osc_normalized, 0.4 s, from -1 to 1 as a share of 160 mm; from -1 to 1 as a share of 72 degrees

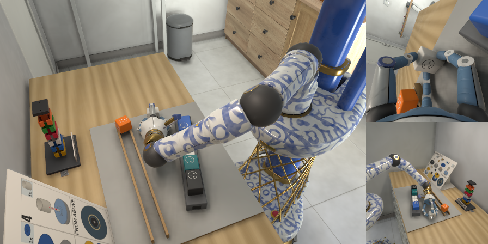R 402 -332 43, -59 -74 -31, 19 25 -95, 45, tips 0 -30 145, 28 15 146, -27 15 146. Base. Camera 870 264 768, -51 -49 -71, -69 72 0

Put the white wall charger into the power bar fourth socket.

[0.001, -0.001, 0.020, 0.000, 0.000, 0.000, 0.58, 0.000, -0.006, 0.003, 0.006, 0.005, 0.004, -0.005, 0.004, 0.007, 0.000, 0.000, 0.000]
